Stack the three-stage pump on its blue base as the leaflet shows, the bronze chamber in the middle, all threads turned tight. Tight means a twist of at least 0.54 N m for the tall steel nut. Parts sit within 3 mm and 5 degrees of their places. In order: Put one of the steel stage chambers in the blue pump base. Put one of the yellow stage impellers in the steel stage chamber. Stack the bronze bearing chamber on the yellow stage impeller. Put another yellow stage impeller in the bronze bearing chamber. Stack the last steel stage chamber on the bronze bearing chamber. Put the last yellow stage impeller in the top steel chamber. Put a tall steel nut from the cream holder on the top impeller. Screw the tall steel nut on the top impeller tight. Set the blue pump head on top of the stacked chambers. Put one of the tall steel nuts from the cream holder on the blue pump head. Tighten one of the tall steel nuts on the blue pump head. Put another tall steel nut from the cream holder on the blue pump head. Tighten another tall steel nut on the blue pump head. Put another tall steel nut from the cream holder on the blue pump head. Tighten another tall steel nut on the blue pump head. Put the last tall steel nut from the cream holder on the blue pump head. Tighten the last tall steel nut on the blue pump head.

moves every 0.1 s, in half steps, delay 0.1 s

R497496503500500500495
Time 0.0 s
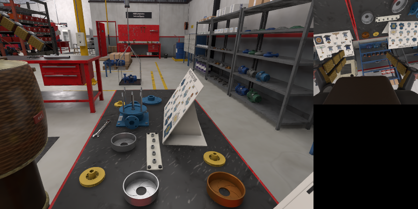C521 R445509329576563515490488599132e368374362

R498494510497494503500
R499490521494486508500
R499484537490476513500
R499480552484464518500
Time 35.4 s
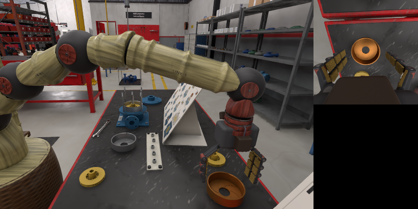C521 R553597350500600501400500492127e451510369

hold
hold
hold
hold
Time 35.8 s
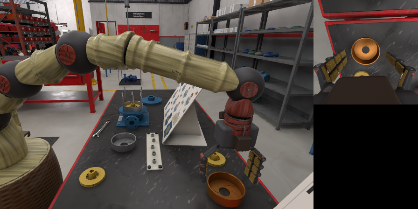C521 R553597350500600500400500492127e450510369

hold
R495496504
hold
R495496504
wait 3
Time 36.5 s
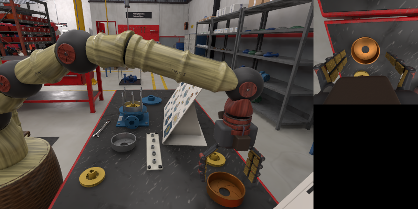C521 R553597350500600500400500492127e450510369

R498506501
R500516500
R500522500
R498520501500500500472
R497518503
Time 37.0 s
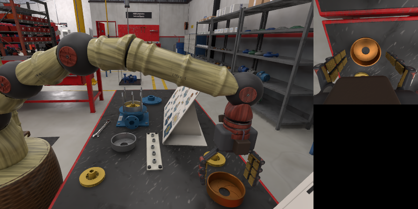C521 R553601350500600501400500492127e451512369

R497514503
R497508503
hold
hold
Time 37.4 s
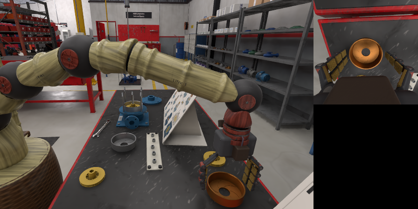C521 R553605350500600501400500492118e452513369

hold
R497496500
hold
R497496500499500498494
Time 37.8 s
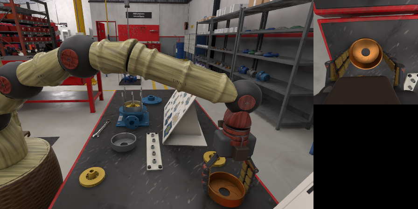C521 R553605350500600501400500492104e452513369

hold
hold
R497476503
R495454504
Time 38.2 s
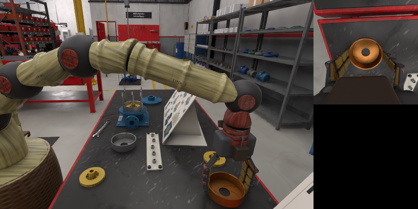C521 R553605350500600500400500492104e452513369

R488420510
R474400519
R455402537
R439420552
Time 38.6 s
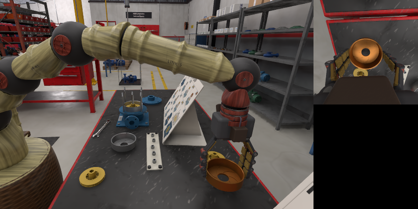C521 R549587354501600500400501492104e445501372

R426444564
R422456569501500502500
R419462572
R419464572
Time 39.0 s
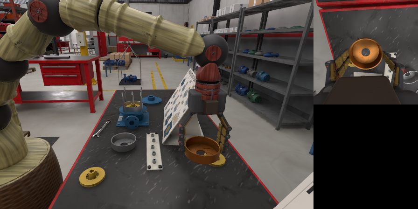C521 R535579366501600500400501492104e433487377

R416464571
R416464571
R416462571
R419462572
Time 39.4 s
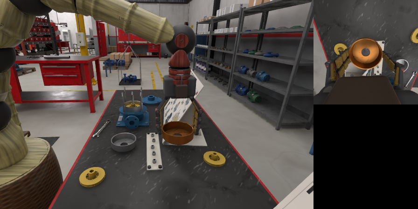C521 R517573381501600500400501492104e417474384

R420464573
R424464575
R428464580
R431464583
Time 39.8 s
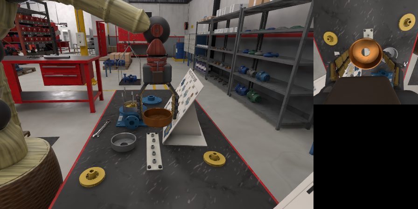C521 R499566398501600500400501492104e398464390

R436464586
R443464591
R452464596
R460466600
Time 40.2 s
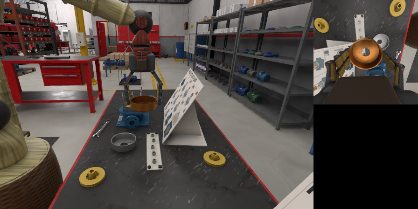C521 R487560414501600499400501492104e389460394

R466468600
R466474603
R467480605503500500500
R467484605
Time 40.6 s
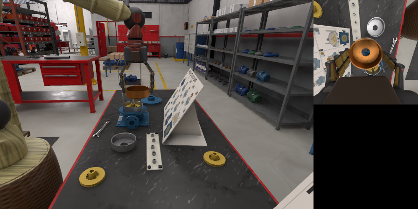C521 R480555436500600499400500492104e385459398

R466490603
R464494604
R466494600
R471494591
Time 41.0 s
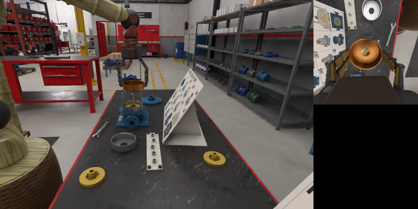C521 R472555458501600499400500492104e384460404

R478500567
R486502543
R492500519503500500500
hold
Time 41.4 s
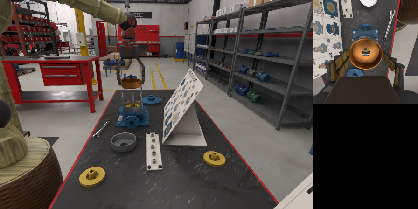C521 R468556471500600500400500492104e385461410

hold
hold
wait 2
R499494496
R499494493
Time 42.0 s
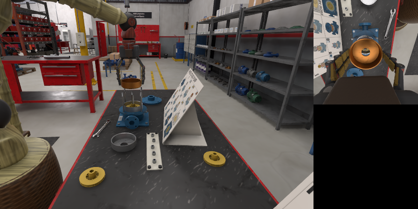C521 R468556471500600500400500492104e386461410

hold
hold
hold
R500512503
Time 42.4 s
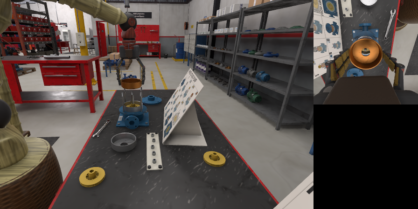C521 R468556471500600500400500492104e385461410

R502534506
R503554503
R501560502
R499564498
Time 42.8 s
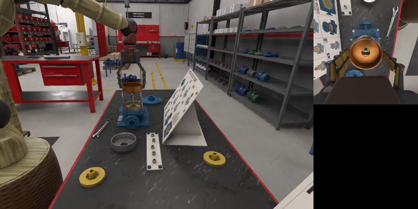C521 R469563472500600500400500492104e388463412

R497560497
R497546497
R499526498
R497514497
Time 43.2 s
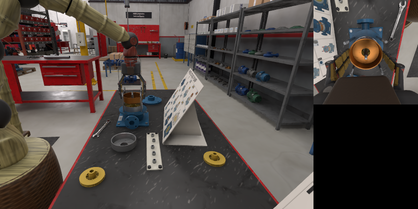C521 R469577472500600500400500492104e391465414

R497512497
R497510497
R499508498
hold
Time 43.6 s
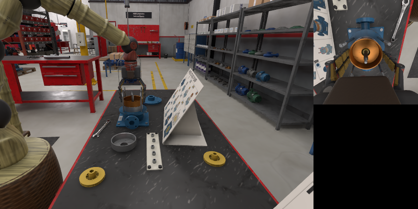C521 R469581472500600500400500492104e392466415

hold
R499502498
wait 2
R499502496
hold
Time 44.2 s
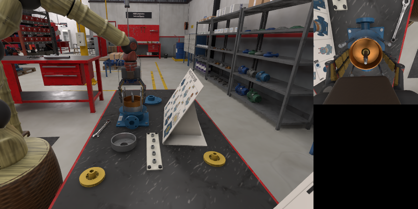C521 R469581472501600500400501492104e392466415

R499504496
hold
hold
R496498495
R495500497500500500510
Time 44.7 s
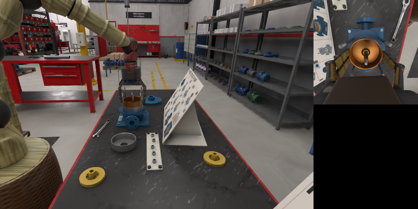C521 R469582471500600500400500492104e393466415

hold
hold
hold
hold
hold
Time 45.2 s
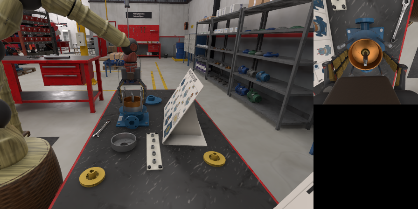C521 R469582471500600500400500492114e392466415

hold
hold
R497476497
R497454497
R497426497
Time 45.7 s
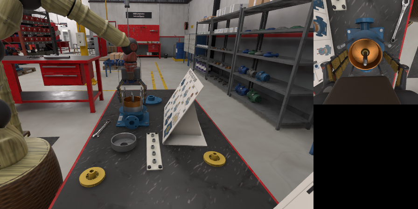C521 R468581471500600500400500492114e392466415

R496410493502500499460
R496402480503498495460
R491410461508498488460
R484440430514498476500
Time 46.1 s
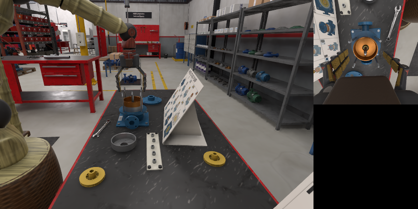C521 R468564470502600502400502491114e386462410

R481470404518496465500
R479488393518496459460
R481494392516496456460
R482504393510496458460
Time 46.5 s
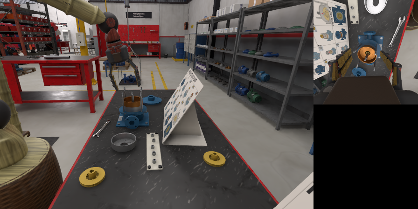C521 R465556452524596515404525491092e363456392

R481510394504498463460
R481518394497500474466
R482524393490500482500
R482528393487500490500
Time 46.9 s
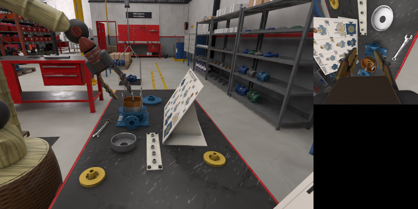C521 R462558430547586520414550491055e340458381

R481532394483500496500e461514509
R479536396482502497500e472514513
R479540396480502501500
R481538394481502505500
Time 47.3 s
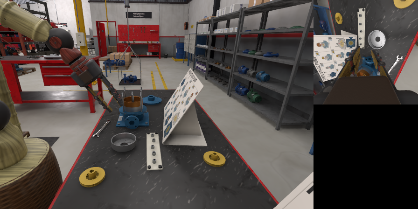C521 R458566409552584513417554485040e330461382

R481542394482502512500
R479544396482500522500
R479544396483500530500
R479544396485498535500
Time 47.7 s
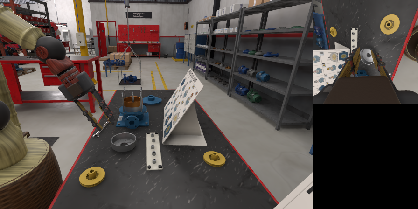C521 R454574388546589503413545479040e332461388

R477548400489498540500
R480556413497498544500
R484562430501498543500
R487556456502498537500
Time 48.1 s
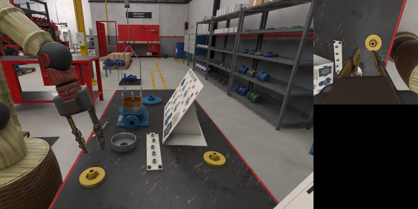C521 R450584368520598498405519475040e352458388

R492542481502500527500
R496520495
R497506500
R497498500500500500500
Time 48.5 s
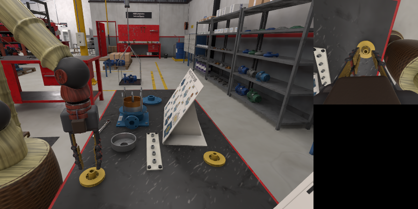C521 R449594363501600501403501475040e369460383

hold
hold
hold
hold
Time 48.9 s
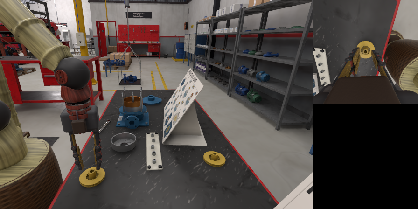C521 R449594363500600501403501475040e369460383

R497510503
R498524507
R498530507
R499528506500500500476
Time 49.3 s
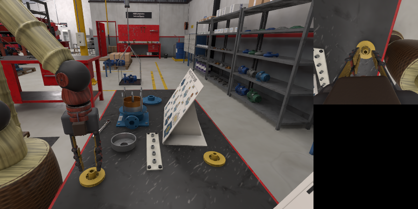C521 R449596363500600501403501475040e371460383

R498524501
R497520500
R497510500
hold
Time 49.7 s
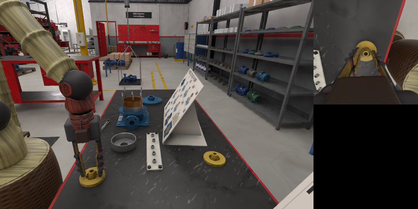C521 R449602364500600501403500475040e374461382

hold
hold
hold
hold
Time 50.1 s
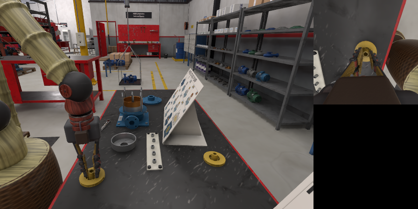C521 R449603364500600501403501475020e375462382

hold
R500496500500500500495
hold
R497498500
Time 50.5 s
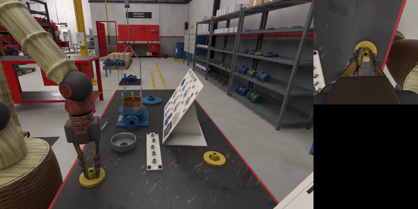C521 R449603364500600501403500475020e375462382

R497498500
hold
hold
hold
R497478500
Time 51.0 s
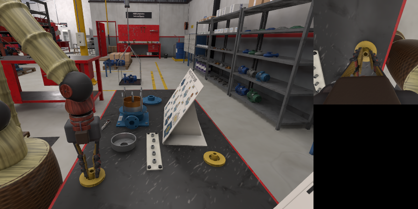C521 R449603364500600501403500475020e375462382

R498454501
R499428508
R501412523
R507410546500502500500
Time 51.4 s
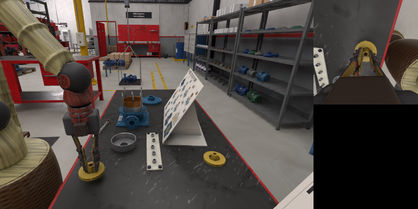C521 R449595365501600500403501475020e369460383

R512418568501504502500
R516434585501504502500
R518446594501504502500
R519454598503506500500
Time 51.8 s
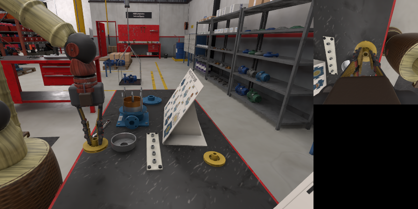C521 R451578377501600499403501477020e360457386

R517454600
R517454600503504500500
R517454600503506500500
R517456600
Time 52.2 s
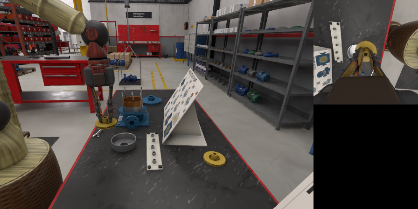C521 R455569398501600499402500480020e360457388

R517456600504504499500
R517458600503504500500
R518462601503506500500
R520468603503506500500
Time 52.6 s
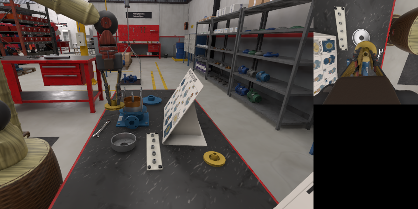C521 R459560419501600499401501483020e364456390

R520472603503506500500
R519478606
R519484606503504500500
R519490606503506500500
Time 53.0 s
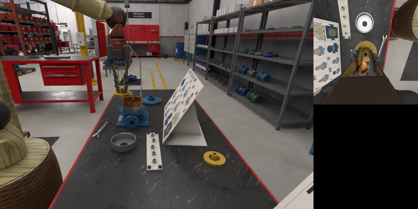C521 R463554441500600499401500487020e372457396

R519496606503506500500
R517504600504506499500
R515512588
R510520556503502500500
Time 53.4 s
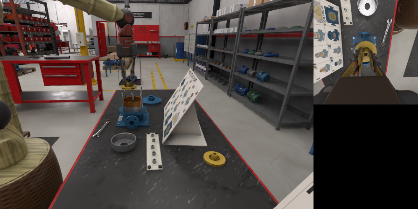C521 R467554463500600499400500491020e382460406

R503526526
R499518506
hold
hold
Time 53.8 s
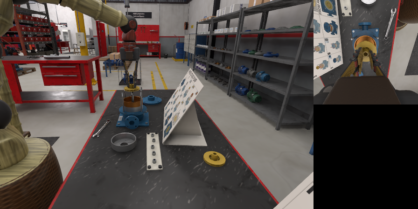C521 R468559472500600500400500492020e386463411

hold
R499500498
R500508497
R500516497
